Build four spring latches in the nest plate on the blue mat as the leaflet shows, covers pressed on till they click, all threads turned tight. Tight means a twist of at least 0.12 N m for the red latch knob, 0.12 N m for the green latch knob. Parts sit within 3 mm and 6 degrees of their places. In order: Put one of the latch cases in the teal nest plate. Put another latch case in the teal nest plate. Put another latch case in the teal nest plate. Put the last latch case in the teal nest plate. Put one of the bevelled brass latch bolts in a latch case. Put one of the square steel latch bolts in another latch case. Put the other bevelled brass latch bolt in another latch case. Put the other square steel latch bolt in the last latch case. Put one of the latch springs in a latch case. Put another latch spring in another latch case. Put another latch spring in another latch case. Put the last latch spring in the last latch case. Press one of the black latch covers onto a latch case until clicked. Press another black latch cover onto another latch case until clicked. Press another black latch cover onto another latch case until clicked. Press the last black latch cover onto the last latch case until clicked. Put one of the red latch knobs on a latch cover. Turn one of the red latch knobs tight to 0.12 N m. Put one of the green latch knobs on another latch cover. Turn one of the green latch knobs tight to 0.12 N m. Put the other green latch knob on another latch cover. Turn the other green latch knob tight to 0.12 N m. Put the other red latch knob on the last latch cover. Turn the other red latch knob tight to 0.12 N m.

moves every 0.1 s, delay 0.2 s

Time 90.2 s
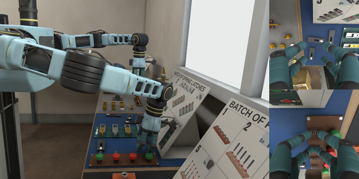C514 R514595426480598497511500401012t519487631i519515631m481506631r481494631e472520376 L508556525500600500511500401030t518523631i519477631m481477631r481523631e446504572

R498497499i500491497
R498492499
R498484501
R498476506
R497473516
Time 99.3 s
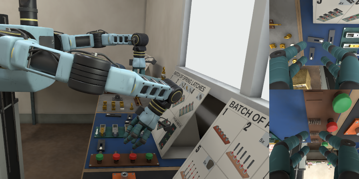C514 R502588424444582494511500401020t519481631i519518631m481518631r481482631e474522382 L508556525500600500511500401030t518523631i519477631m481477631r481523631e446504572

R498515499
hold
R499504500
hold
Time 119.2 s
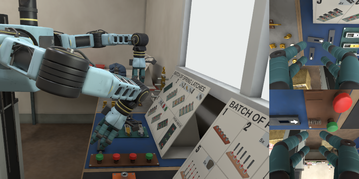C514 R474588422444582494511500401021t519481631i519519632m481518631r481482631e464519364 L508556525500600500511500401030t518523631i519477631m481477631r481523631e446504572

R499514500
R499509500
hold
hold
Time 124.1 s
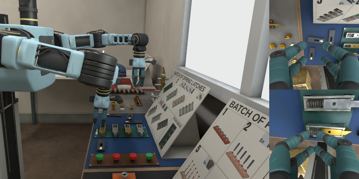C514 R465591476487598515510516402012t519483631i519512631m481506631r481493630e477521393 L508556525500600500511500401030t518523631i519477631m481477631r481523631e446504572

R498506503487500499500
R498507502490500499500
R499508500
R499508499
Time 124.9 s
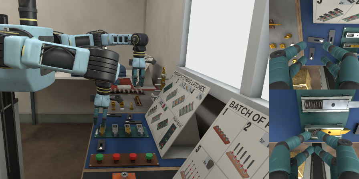C514 R466592477489599500510501401009t519487629i519512631m481506631r481493630e478519403 L507556525500600500511500401030t518523631i519477631m481477631r481523631e446504572

Rm500496498r500504498
L499499499
R499500499500500500500
hold
R499500499
hold
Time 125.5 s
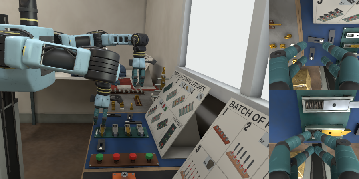C514 R466593477489599500510501401004t519487629i519507629m481506630r481493630e478519403 L508556525500600500511500401030t518523631i519477631m481477631r481523631e446504572

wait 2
R499496499t500499501i500501501m500498499r500502499
R499490499t500494501i500509502m500507500r500493500
R499481499t500488501i500517502m500517501r500483501
R499473499t500487501i500519502m500520501r500480501
R499465499
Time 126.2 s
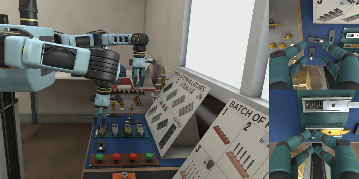C514 R466592477489599500510501401007t519485630i519508629m481507630r481492630e479519403 L508556525500600500511500401030t518523631i519477631m481477631r481523631e446504572

R499460499t500496500
R499461499
R499466499r500499500
R499473499
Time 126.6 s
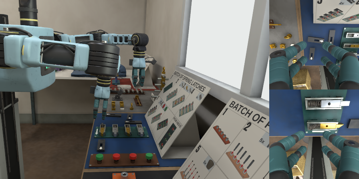C514 R466583477489599500510501401035t519473631i519525631m481525631r481475631e479514402 L508556525500600500511500401030t518523631i519477631m481477631r481523631e446504572

R499481499
R499488499
hold
hold
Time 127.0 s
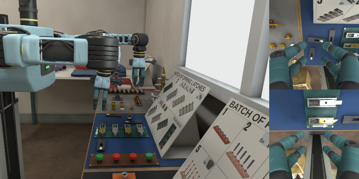C514 R466573477489599500510501401038t519473631i519527631m481527631r481473631e479510401 L508556525500600500511500401030t518523631i519477631m481477631r481523631e446504572

hold
hold
R499503500t500505500i500495500m500495500r500505500
R499506500
R498511500i500495500m500495500r500505500
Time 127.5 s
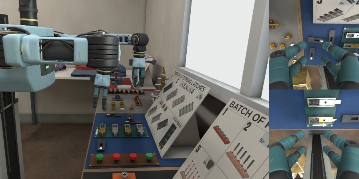C514 R466571477489599500510501401038t519473631i519527631m481527631r481473631e479509401 L508556525500600500511500401030t518523631i519477631m481477631r481523631e446504572

R497515501t500505500i500495500m500495500r500505500
R496519501t500504500i500495500m500495500r500505500
R495523501500500500500t500505500i500495500m500495500r500505500
R495525501t500505500i500495500m500495500r500505500
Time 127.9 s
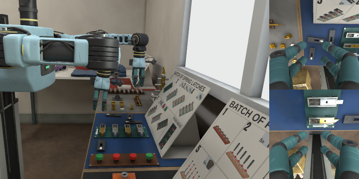C514 R465574477489599500510501401026t519479631i519521631m481521631r481479631e479511402 L508556525500600500511500401030t518523631i519477631m481477631r481523631e446504572

R495526501499500500500t500504500i500495500m500495500r500505500
R496523501t500504500i500495500m500495500r500505500
R496520501t500505500i500495500m500495500r500505500
R497515501500499500500i500495500m500495500r500505500
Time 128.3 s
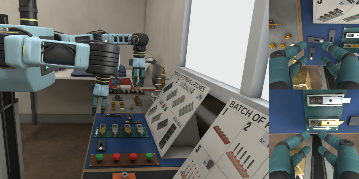C514 R464581478488599499510500401016t519484631i519516631m481516631r481484631e479515403 L508556525500600500511500401030t518523631i519477631m481477631r481523631e446504572

R497511500t500505500i500495500m500495500r500505500
Rt500505500i500495500m500495500r500505500
Ri500495500m500495500r500505500
Rt500505500i500495500m500495500r500505500
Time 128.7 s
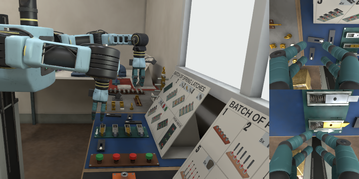C514 R463587478488599498511500401005t519489631i519511631m481511631r481489631e479517405 L508556525500600500511500401030t518523631i519477631m481477631r481523631e446504572

Rt500502499i500496498m500496498r500504498
Rt500506497i500490495m500490495r500510495
Rt500507497i500489495m500489495r500510495
R500501499t500504499i500494498m500494498r500505498
R500503500500501500500
R499505500t500502499i500495498m500495498
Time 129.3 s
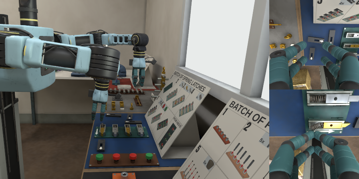C514 R463588478488599498511500401000t519494630i519506631m481506631r481494631e479518405 L508556525500600500511500401030t518523631i519477631m481477631r481523631e446504572

R499506500m500495498
R499507499
R499507499
R500506499i500495498
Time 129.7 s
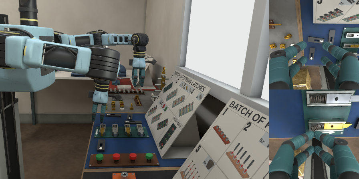C514 R463590479488599498510500401000t519494631i519506631m481506631r481494631e479518405 L508556525500600500511500401030t518523631i519477631m481477631r481523631e446504572

R501505499m500496498
R501505499r500504498
R501505499
R501505499i500496498
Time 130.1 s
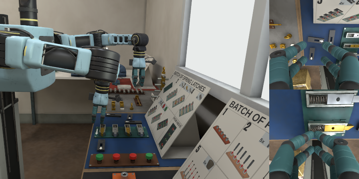C514 R464592479488599498510500401000t519494631i519506631m481506631r481494631e479519405 L508556525500600500511500401030t518523631i519477631m481477631r481523631e446504572

R501505499t500505497i500492496m500492496r500508496
R499500499t500505498
hold
Rr500508497
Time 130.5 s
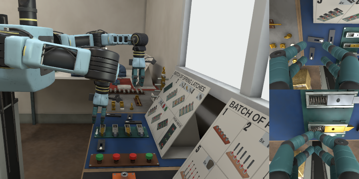C514 R464592479489599498510500401000t519494630i519506630m481506631r481494631e478520406 L507556525500600500511500401030t518523631i519477631m481477631r481523631e446504572

Rt500506498i500491497m500492497
hold
Rr500509497
hold
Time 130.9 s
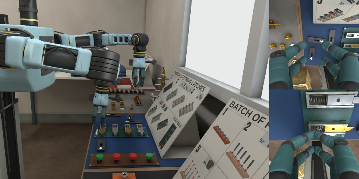C514 R464592479488599498510500401000t519494630i519506630m481506631r481494631e478520406 L508556525500600500511500401030t518523631i519477631m481477631r481523631e446504572

R500501499
R501502499501500501500m500491496
R502502500
R502503500
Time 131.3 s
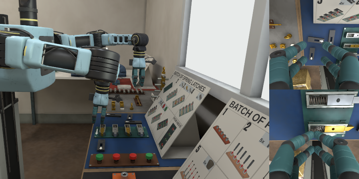C514 R464592479488599499510500401000t519494631i519506631m481506631r481494631e478520406 L508556525500600500511500401030t518523631i519477631m481477631r481523631e446504572

R502504501
R502505501
R501506501
hold
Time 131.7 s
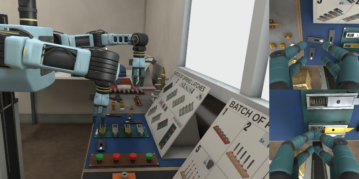C514 R464592479488599499510501401000t519494631i519506631m481506631r481494631e478520405 L507556525500600500511500401030t518523631i519477631m481477631r481523631e446504572

R500500500500500500500
R500500499
hold
hold
hold
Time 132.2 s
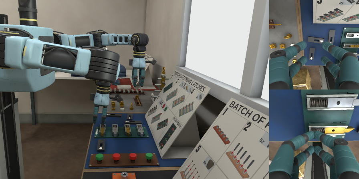C514 R465592479488599499510500401000t519494630i519506631m481506631r481494631e478520406 L508556525500600500511500401030t518523631i519477631m481477631r481523631e446504572

hold
R499499499t500505498i500491496m500492496r500508496
R499497499t500500499i500497498m500497498r500502498
R499494499t500493500i500506499m500506499r500494499
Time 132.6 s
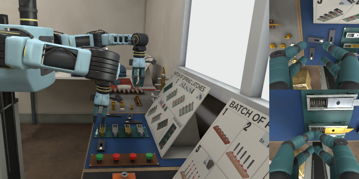C514 R465592479488599499510500401000t519494630i519506631m481506631r481494631e478520405 L508556525500600500511500401030t518523631i519477631m481477631r481523631e446504572

R499491498t500488500i500512500m500511500r500488500
R499492499m500511500
R499494499500501500500t500493501
R499497500501507502500
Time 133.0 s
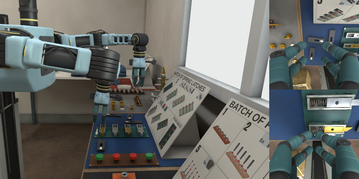C514 R465590479488599499510500401010t519486631i519512631m481512631r481488631e479519405 L508556525500600500511500401030t518523631i519477631m481477631r481523631e446504572

R500497501501515504500
R501498502502526506500
R502498502503536507500
R503499503505544508500
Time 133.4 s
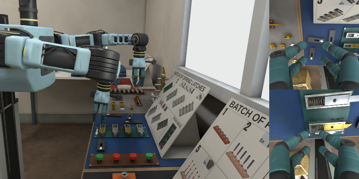C514 R465589479485599501500501400020t519482631i519518631m481518631r481482631e479519404 L508556525500600500511500401030t518523631i519477631m481477631r481523631e446504572

R503499503507550509500
R502499503509553509500
R502499502510553508500
R501499502510551507500
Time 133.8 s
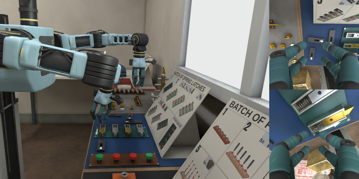C514 R466589481481597513459504409020t519482631i519518631m481518631r481482631e478522398 L508556525500600500511500401030t518523631i519477631m481477631r481523631e446504572

R500499502510547505500
R499500501509539503500
R499499501507531502500
R499500500505519501500
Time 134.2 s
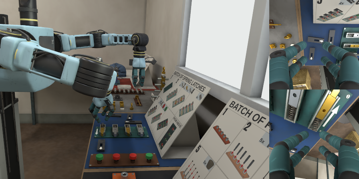C514 R467588482489593535413508452020t519482631i519518631m481518631r481482631e475525388 L508556525500600500511500401030t518523631i519477631m481477631r481523631e446504572

hold
hold
R499500500500501500500
hold
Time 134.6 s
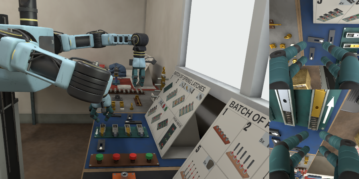C514 R467588483496591542404509472020t519482631i519518631m481518631r481482631e473527384 L508556525500600500511500401030t518523631i519477631m481477631r481523631e446504572

hold
hold
R500502500500503500500e501498501
R501504500500505500500
R501508501
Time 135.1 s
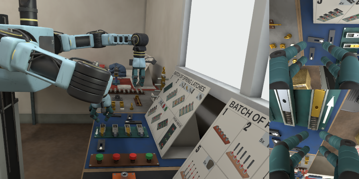C514 R467588483496591542404509473020t519482631i519518631m481518631r481482631e473527384 L508556525500600500511500401030t518523631i519477631m481477631r481523631e446504572

R500511500
R499511500
R499509499
hold
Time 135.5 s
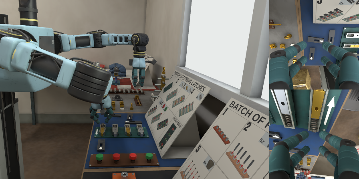C514 R467591483498591542403509477020t519482631i519518631m481518631r481482631e473528385 L508556525500600500511500401030t518523631i519477631m481477631r481523631e446504572

hold
hold
hold
Rt500506500i500495500m500496500r500505500
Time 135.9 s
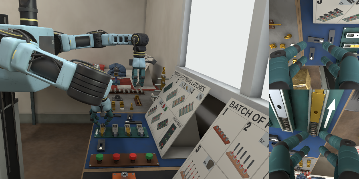C514 R467593483498591542403509477020t519482631i519518631m481518631r481482631e473529385 L508556525500600500511500401030t518523631i519477631m481477631r481523631e446504572

hold
Rt500506500i500495500m500496500r500505500
Rt500505500i500495500m500496500r500505500
R499500500i500499500m500496500r500504500
Rt500501499m500496500
